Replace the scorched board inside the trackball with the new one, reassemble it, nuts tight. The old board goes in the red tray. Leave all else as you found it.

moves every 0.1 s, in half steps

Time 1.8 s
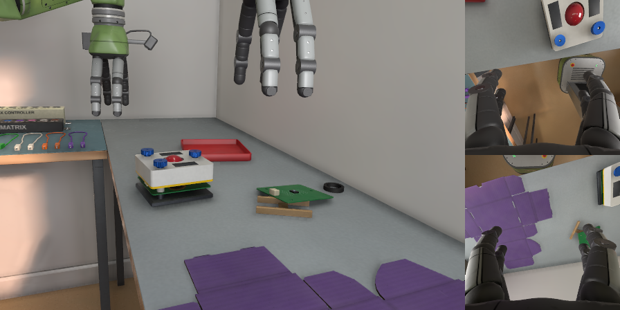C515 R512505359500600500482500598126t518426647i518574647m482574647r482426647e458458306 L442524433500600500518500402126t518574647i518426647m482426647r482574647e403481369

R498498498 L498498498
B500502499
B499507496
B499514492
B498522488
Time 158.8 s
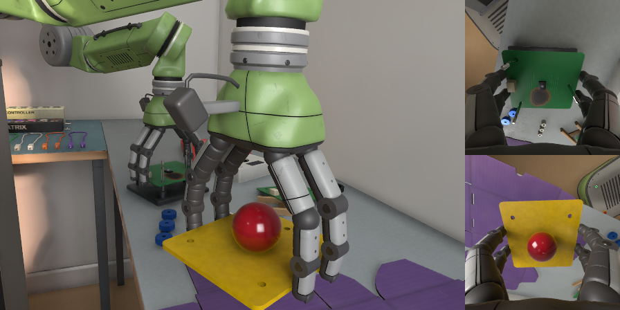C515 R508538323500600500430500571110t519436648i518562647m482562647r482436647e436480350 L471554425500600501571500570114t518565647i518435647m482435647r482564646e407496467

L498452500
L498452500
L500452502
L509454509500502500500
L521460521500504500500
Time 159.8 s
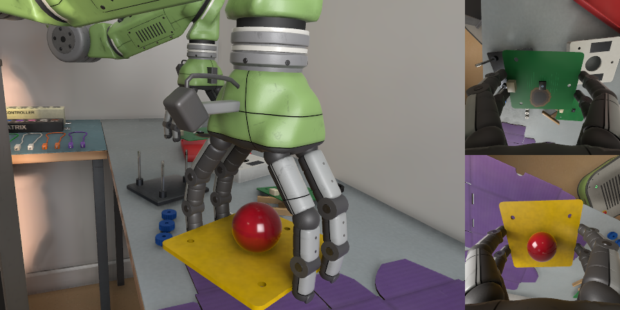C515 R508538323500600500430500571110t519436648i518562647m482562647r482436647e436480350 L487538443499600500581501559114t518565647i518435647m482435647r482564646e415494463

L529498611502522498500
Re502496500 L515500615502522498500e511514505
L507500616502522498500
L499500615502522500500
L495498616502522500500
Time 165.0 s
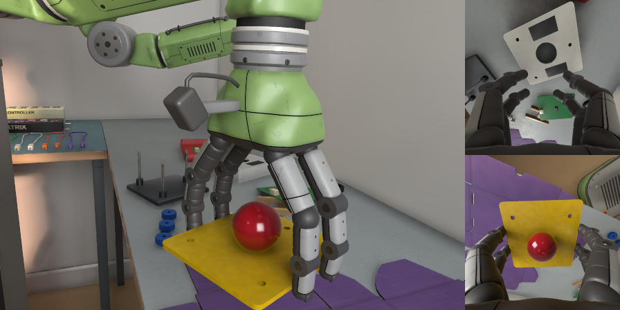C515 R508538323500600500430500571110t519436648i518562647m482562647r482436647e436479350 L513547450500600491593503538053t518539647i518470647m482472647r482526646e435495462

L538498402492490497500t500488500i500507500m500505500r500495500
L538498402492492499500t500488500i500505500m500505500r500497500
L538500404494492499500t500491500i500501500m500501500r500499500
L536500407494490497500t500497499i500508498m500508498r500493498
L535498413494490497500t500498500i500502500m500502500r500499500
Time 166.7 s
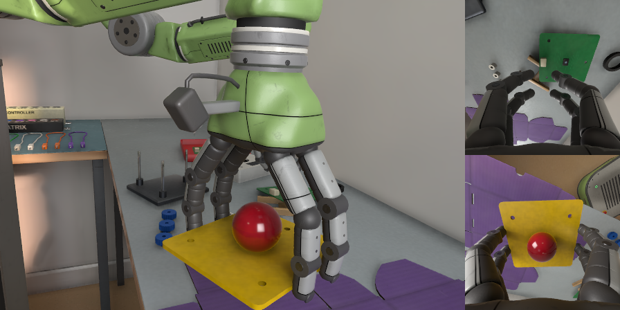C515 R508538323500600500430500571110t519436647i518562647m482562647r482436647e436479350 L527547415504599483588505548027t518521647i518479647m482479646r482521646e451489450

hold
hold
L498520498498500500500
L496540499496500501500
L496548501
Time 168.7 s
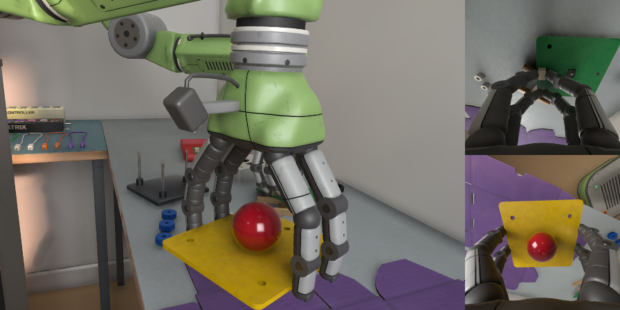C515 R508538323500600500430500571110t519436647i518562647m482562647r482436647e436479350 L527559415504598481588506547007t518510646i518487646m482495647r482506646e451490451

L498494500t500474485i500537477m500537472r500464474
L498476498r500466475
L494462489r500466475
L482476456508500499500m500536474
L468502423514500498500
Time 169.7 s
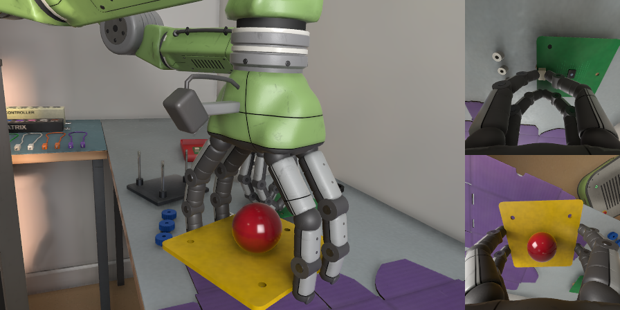C515 R508538323500600500430500571110t519436647i518562647m482562647r482436647e436479350 L520559398505600492588500548006t518510645i518488646m482496646r482506646e450488442

L499502504t500501500i500499500m500499500r500501500
Lt500501500i500499500
Lt500502500i500499500m500498500r500501500
Lt500502500i500499500r500501500
Lt500506500i500495500m500494500r500506500
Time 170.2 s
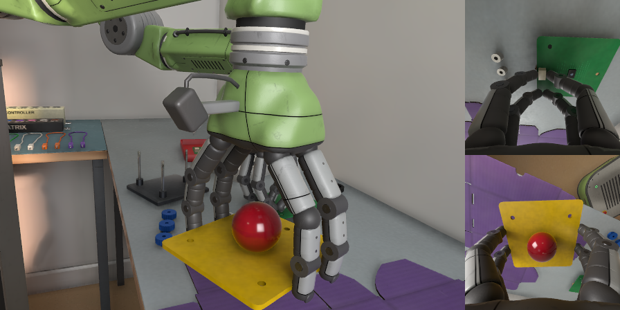C515 R508538323500600500430500571110t519436647i518562647m482562647r482436647e436479350 L520559399505599491588500548012t518513646i518485646m482493646r482509646e450488442

Lt500510500i500491500m500486500r500512500
Li500493500r500511500
Li500497500m500491500r500508500
L498484502t500500501
L500462502t500501500i500499500m500497500r500504500
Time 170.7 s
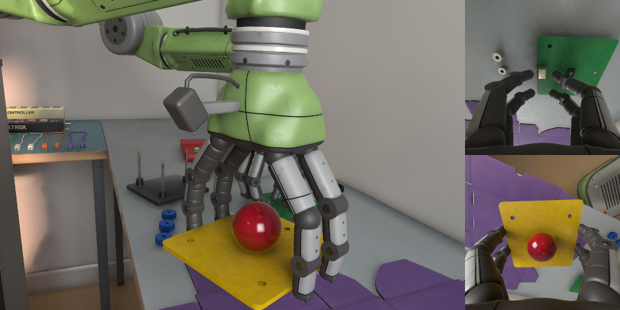C515 R508538323500600500430500571110t519436647i518562647m482562647r482436647e436479350 L521557399505599491588500548028t518522646i518478646m482479646r482521646e450488442

L510446515504500501500t500506500i500494500m500492500r500508500
L526442533509500505500t500512500i500488500m500487500r500513500
L538454543511500507500t500516500i500484500m500483500r500516500
L538480545511500507500t500517500i500482500m500482500r500518500
L526498533509500505500t500517500i500482500m500482500r500518500
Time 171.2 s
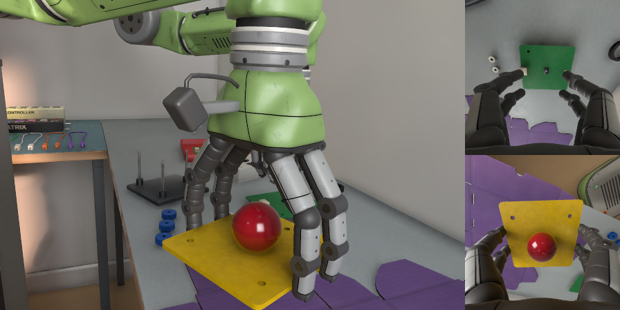C515 R508538323500600500430500571110t519436647i518562647m482562647r482436647e436479350 L528548408501600499588500548068t518542646i518459647m482459647r482541646e457483442

L510500515t500517500i500482500m500482500r500519500
Lt500517500i500482500m500482500r500518500
Rt500516502i500473502m500474502 Lt500518500i500482500m500482500r500518500
L498498500500500500500t500517500i500482500m500482500r500517500
hold
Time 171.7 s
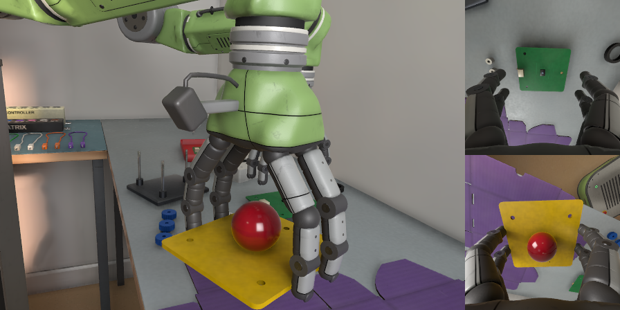C515 R508538323500600500430500571110t519436647i518562647m482563647r482436647e435479350 L529547408500600500588500548126t518571647i518429647m482429647r482570647e459482441

hold
hold
hold
L496498502
hold
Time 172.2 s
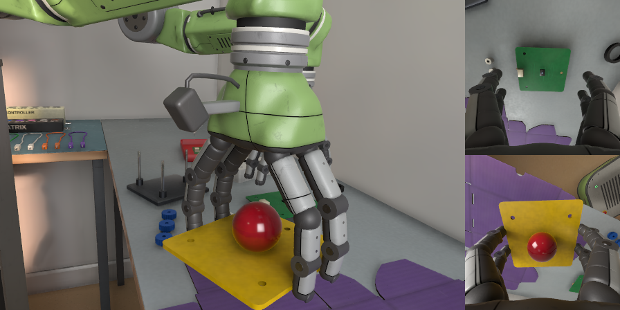C515 R508538323500600500430500571110t519436647i518562647m482563647r482436647e435479350 L529548408500600500588500548126t518573647i518427647m482426647r482573647e459482441

hold
hold
L498516500
L498534500500502500500
L498546500
L498546500
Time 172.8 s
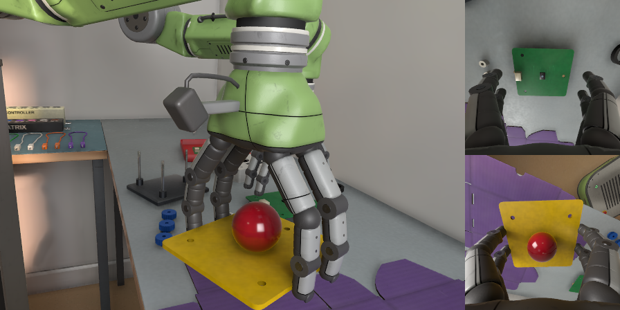C515 R508538323500600500430500571110t519436647i518562647m482563647r482436647e435479350 L529554408500600500588500547126t518573647i518427647m482426647r482573647e459482441

L498540500
L496530501t500497500i500502500m500502500r500497500
L496522502t500495500i500504500m500505500r500495500
L496516502t500495500i500504500
L498508502t500496500i500504500m500503500r500496500
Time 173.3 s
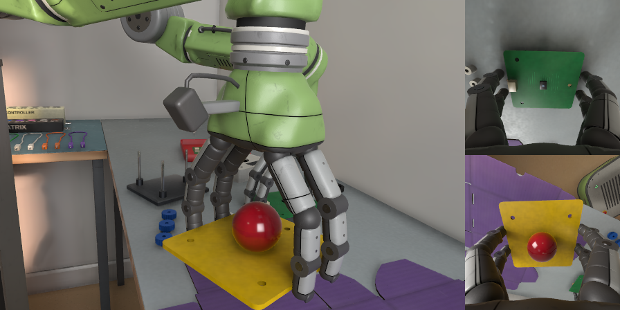C515 R508538323500600500430500571110t519436647i518562647m482563647r482436647e435479350 L529562408500600500588500547122t518568647i518431647m482431647r482568647e461482440

Lt500497500i500504500m500503500r500496500
Li500504500m500503500r500496500
Lt500497500i500504500m500503500r500496500
Lt500501500i500501500m500499500r500499500
Lt500497501i500506501m500505501r500494501
Lt500493502i500512503m500512503r500488503
Lt500491502i500515503m500515503r500484503
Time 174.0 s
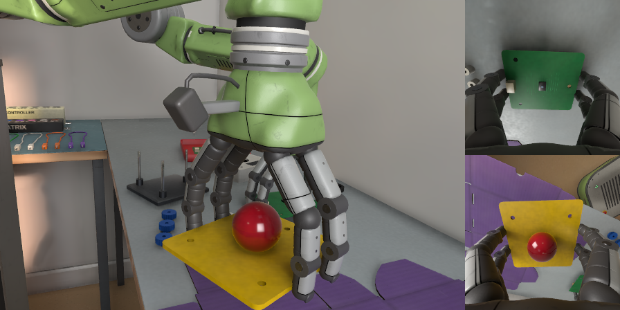C515 R508538323500600500430500571110t519436647i518562647m482563647r482436647e435479350 L529563408500600500588500547114t518565647i518435647m482435647r482564647e461482440

hold
hold
L498478500
L498458500
L496438502
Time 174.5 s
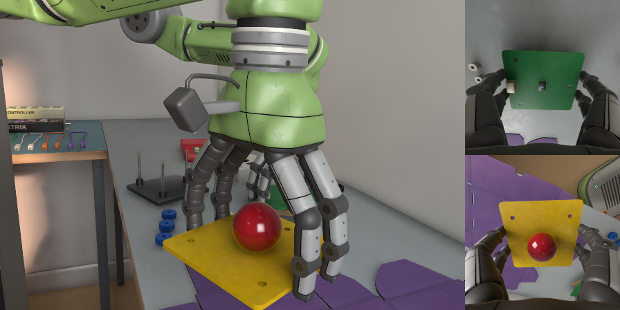C515 R508538323500600500430500571110t519436647i518562647m482563647r482436647e435479350 L529557408500600500588500547113t518565647i518435647m482435648r482564647e460482441

L492424503
L483416506500498500500
L467420510500494502500
L440444516500490502500
L418468521500486502500
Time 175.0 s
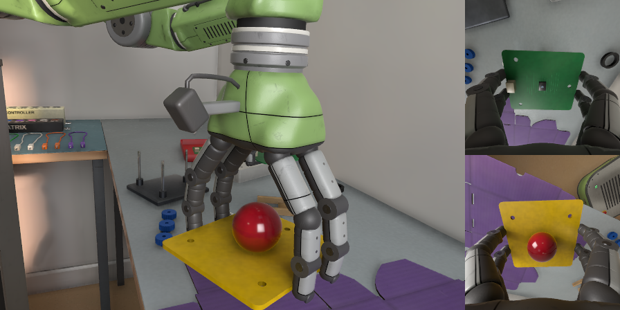C515 R508538323500600500430500571110t519436647i518562647m482563647r482436647e435479350 L520539410501600500586500552113t518565647i518435647m482435648r482564647e452484444

L402490525500484502500e423536530
L399498527500484502500e422536532
L397504528500484502500
L398502525500484502500
L400504525500484502500
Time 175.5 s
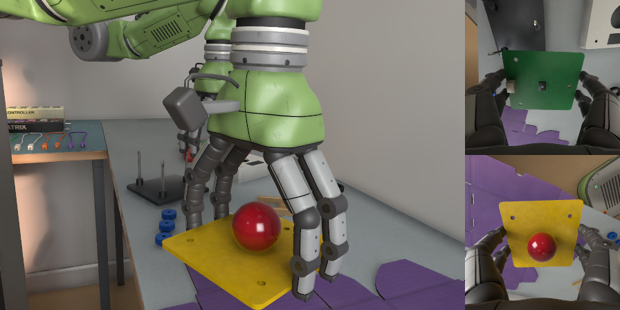C515 R508538323500600500430500571110t519436647i518562647m482563647r482436647e436480350 L494538417501600499577499564113t518565647i518435647m482435648r482564647e430492454

L408504524500486502500
L424504520500488502500
L445502515500492502500
L471502508500496502500
hold
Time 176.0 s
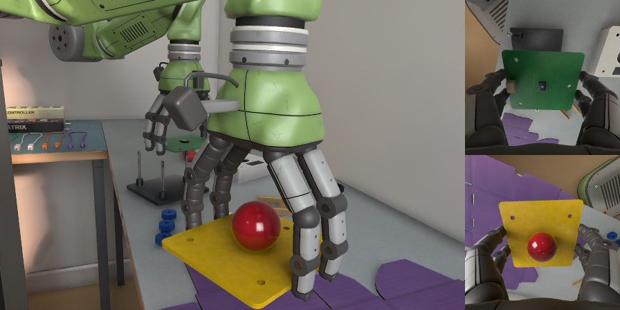C515 R508538323500600500430500571110t519436647i518562647m482563647r482436647e436479350 L480539421501600500572500570113t518565647i518436647m482435648r482564647e415493461

hold
L498498500500500502500
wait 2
L498500502
hold
L496500502
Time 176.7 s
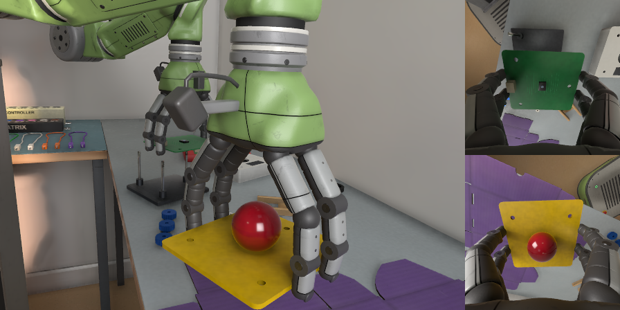C515 R508538323500600500430500571110t519436647i518562647m482563647r482436647e436480350 L480539421500600500572500570113t518565647i518436647m482435648r482564647e416493461

L485500508
L472502514502498500500
L464502517
L464504515502498502500
L473508512502500502500
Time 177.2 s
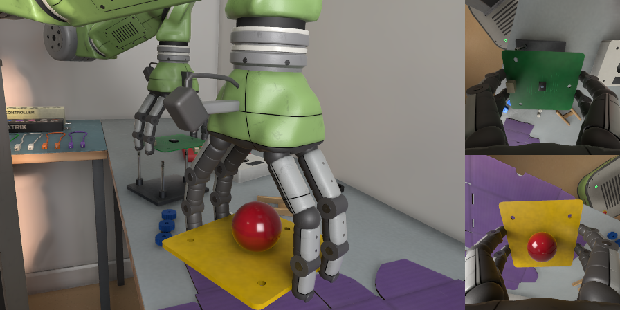C515 R508538323500600500430500571110t519436647i518562647m482563647r482436647e436479350 L473540424500600501571499571113t518565647i518436647m482435648r482564647e410493465

L485516508
L492520503
L496518502
L498510500
hold
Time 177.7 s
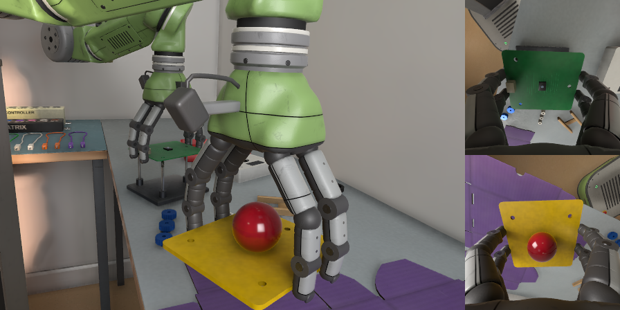C515 R508538323500600500430500571110t519436647i518562647m482563647r482436647e436479350 L471544425499600502571499570113t518565647i518436647m482435648r482564647e408494466

hold
hold
L498504500
L498508500
L498510502
L498510502
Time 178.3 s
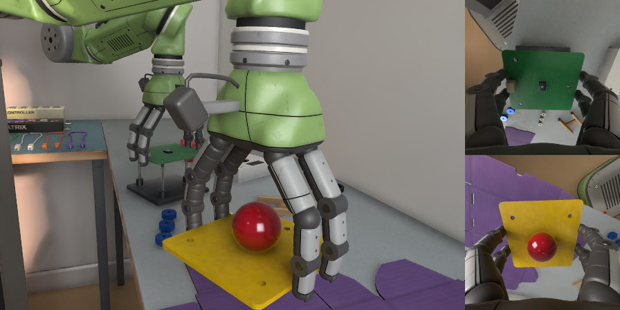C515 R508538323500600500430500571110t519436647i518562647m482563647r482436647e436479350 L471546425499600502571499570113t518565647i518436647m482435648r482564647e408494466

hold
hold
hold
L498502500
L500504500
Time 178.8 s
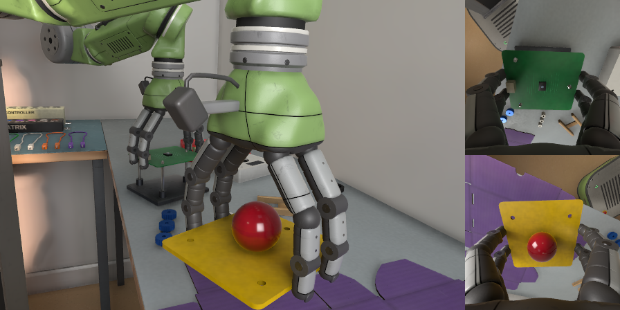C515 R508538323500600500430500571110t519436647i518562647m482563647r482436647e436479350 L471547425499600502571499570113t518565647i518436647m482435648r482564647e408495466

L500506500
Rt500517502m500475502 L498506500
L496506502
L498506502
hold
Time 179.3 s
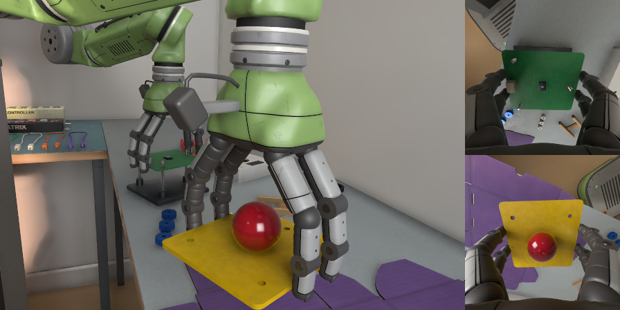C515 R508538323500600500430500571110t519436647i518562647m482563647r482437647e436479350 L471549425499600502571499570113t518565647i518436647m482435648r482564647e408495466

hold
hold
L498516500
L496532501
L496540502
L498538502
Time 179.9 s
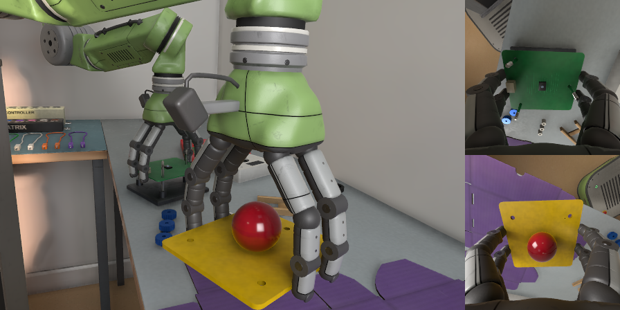C515 R508538323500600500430500571110t519436647i518562647m482563647r482437647e436479350 L471555425499600502571499570113t518565647i518435647m482435648r482564647e408496466

L498532502
L498522500
hold
hold
L498500502
hold
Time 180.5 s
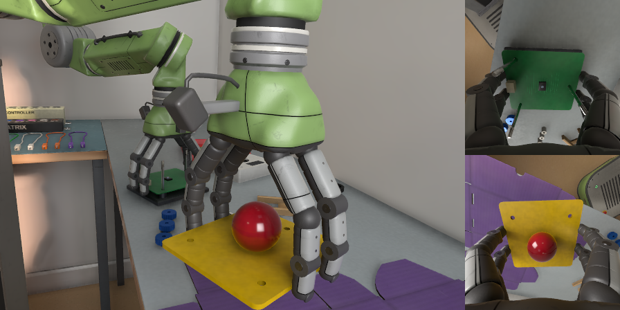C515 R508538323500600500430500571110t519436647i518562647m482563647r482437647e436479350 L471560425499600502571499570113t518565647i518435647m482435648r482564647e407497466

Lt500494501i500510502m500510502r500488502
Lt500498501i500503501m500503501r500496501
L498500500t500501500i500499500m500499500r500501500
Lt500501500i500499500m500499500r500501500
Lt500502500i500498500m500498500r500502500
Lt500502500i500498500m500498500r500502500
L498494502t500506500i500495500m500495500r500506500
L498476502
L500454500i500497500r500504500
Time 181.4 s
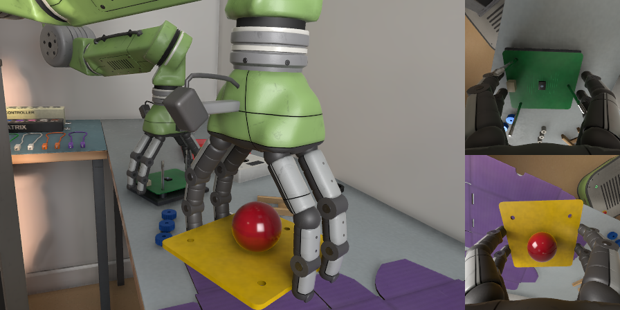C515 R508538323500600500430500571110t519436647i518562647m482563647r482437647e436479350 L471558425499600502571499570126t518572647i518429647m482428647r482572647e407497467

L500430500m500499500
L500418498t500497500i500502500m500502500r500497500
L512420486500502500500t500491500i500508500m500507500r500491500
L526434470498504498500t500489500i500511500m500511500r500488500e543490470
L549460445498510498500t500490499i500511499m500510499r500489499e561496458
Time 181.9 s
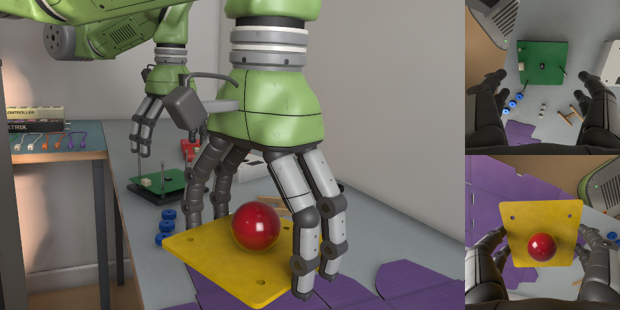C515 R508538323500600500430500571110t519436647i518562647m482563647r482437647e436480350 L474539422500600501572499569113t518564647i518436647m482435647r482564647e412493464

Re502498500 L567482427496514497500t500493499i500510499m500510499r500489499e576500446
L574494418494514497500t500495500i500511500m500510500r500489500
L574498418493514495500t500495500i500512500m500511500r500487500
L574498418493516495500t500494500i500512500m500512500r500487500
L572498418493516495500t500492500i500512500m500511500r500488500
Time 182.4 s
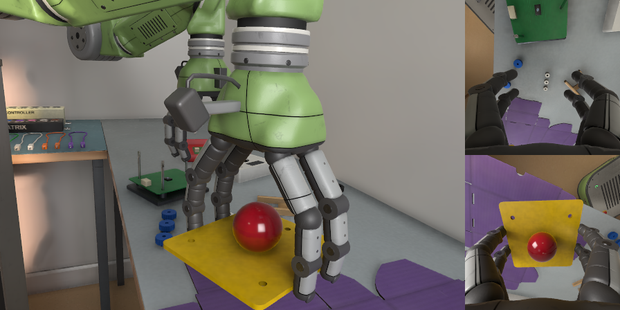C515 R508538323500600500430500571110t519436647i518562647m482563647r482437647e436480350 L493537400503600497581500559084t518554647i518453647m482452647r482545646e432491448

L571508422491514495500t500492500i500512500m500511500r500488500
L567522429491512493500t500491500i500512500m500512500r500488500
L548550449493510495500t500491500i500512500m500512500r500488500
L527574472t500491500i500512500m500512500r500488500
L509576491t500489500i500512500m500512500r500488500
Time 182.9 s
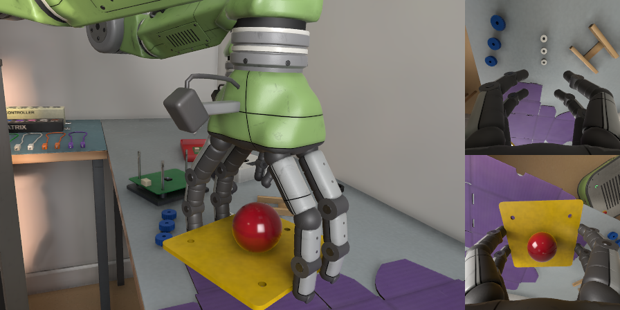C515 R508538323500600500430500571110t519436647i518562647m482563647r482437647e436480350 L508547384504600492586501551053t518540647i518471647m482469647r482527646e445488437

L500558500t500488500i500511500m500513500r500495500
L497532504t500488500i500505500m500506500r500495500
L497512504t500487500i500504500m500505500r500496500
Lt500498499i500504499m500504499r500497499
Lt500496498i500509497m500510497r500491497
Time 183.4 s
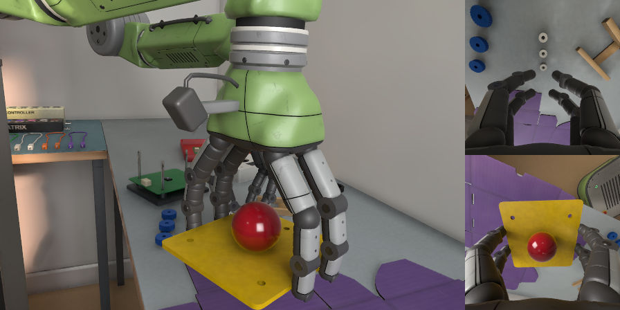C515 R508538323500600500430500571110t519436647i518562647m482563647r482437647e436480350 L508555384505600491586500551025t518522647i518482647m482481647r482519646e445489437

Rt500518503i500474502m500476502 L498502502t500496500i500501500m500501500r500499500
L498514502t500495499i500503499m500503499r500497499
L498524502t500493498i500507497m500508497r500493497
L498526502t500501501i500497501m500498501r500502501
L501524504t500499500i500502500m500502500r500499500
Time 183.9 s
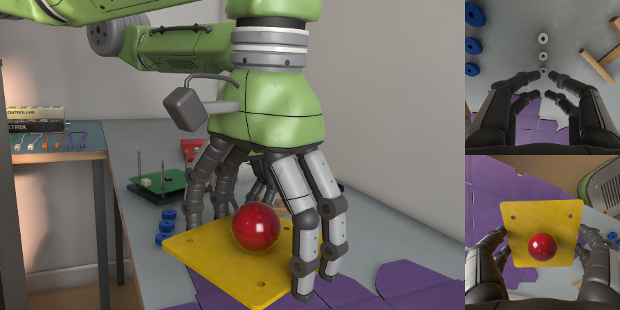C515 R508538323500600500430500571110t519437648i518563647m482563647r482437647e436480350 L508559384505600491586500551012t518517645i518489644m482489644r482512644e445489437

L498518502t500502502i500497503m500497503r500504503
L498514502t500497501i500502502m500502501r500499502
L498506502t500497501i500502501m500503501r500498501
Lt500495500i500505500m500505500r500495500
Lt500494500i500506500m500505500r500495500
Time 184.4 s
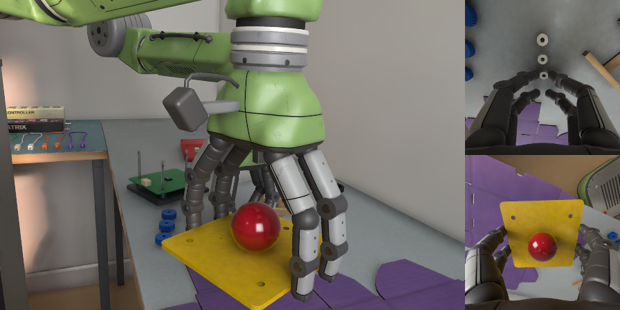C515 R508538323500600500430500571110t519437648i518563647m482563647r482437647e436480350 L509563384505599491586500551011t518515647i518488647m482490647r482512647e445490437

Lt500499500i500501500m500506500r500495500
Lt500500499i500500499r500495500
Lr500495500
Lt500493498i500508497m500505497r500495497
Lt500489497i500515495m500512494r500489494
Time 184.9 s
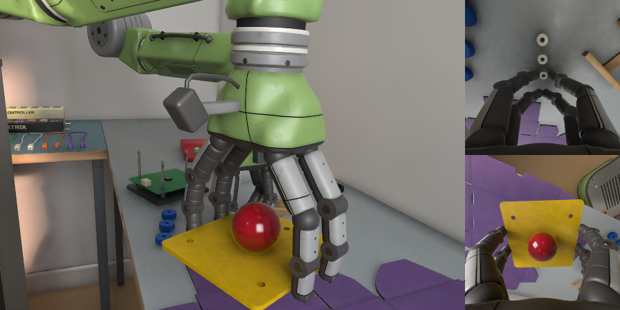C515 R508538323500600500430500571110t519437648i518563647m482563647r482437647e436480350 L509563384505600491586500551009t518514647i518489647m482494647r482507646e445490437

Lt500486495i500520492m500517491r500485492
Rt500516502i500473502m500474502
L498496500m500515492
L498480502
L498458502
L496436502
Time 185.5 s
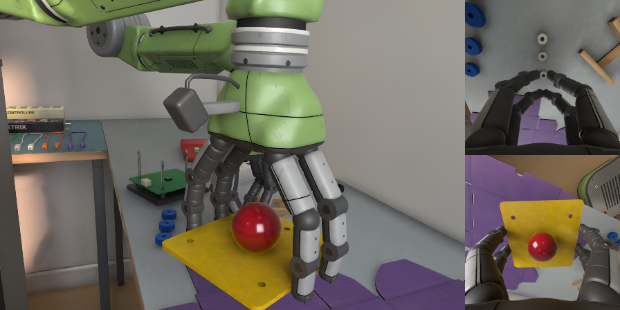C515 R508538323500600500430500571110t519437648i518563647m482563647r482437647e436480350 L508557384505599491586500551008t518513647i518490647m482496646r482507646e444489438

L493420505
L483414510
L470418518
L448440535500498500500
L428466548
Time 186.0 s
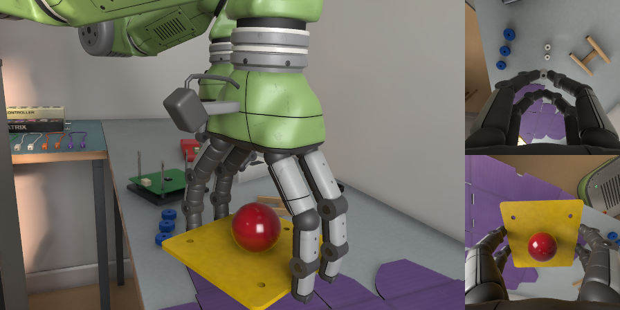C515 R508538323500600500430500571110t519437648i518563647m482563647r482437647e436480350 L500538389506599491585499552008t518513647i518490647m482496646r482507646e439489442

L412488556500498502500
L409500558500498502500
L411506558500496502500
L418506553
L433504543502498502500
